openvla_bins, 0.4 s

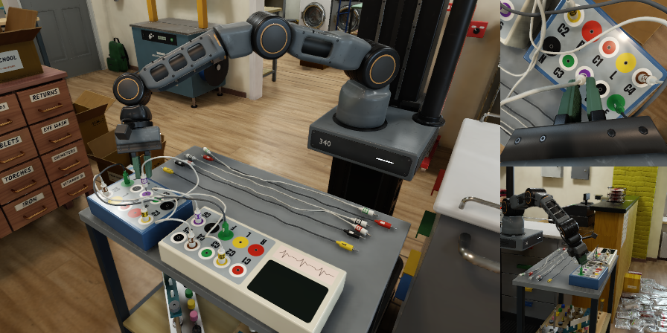R -248 15 787, 11 99 9, -97 12 -19, 11. Base. Camera 1372, 1 -85 -53

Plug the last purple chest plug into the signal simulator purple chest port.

127 136 133 128 128 128 20 128 128 128
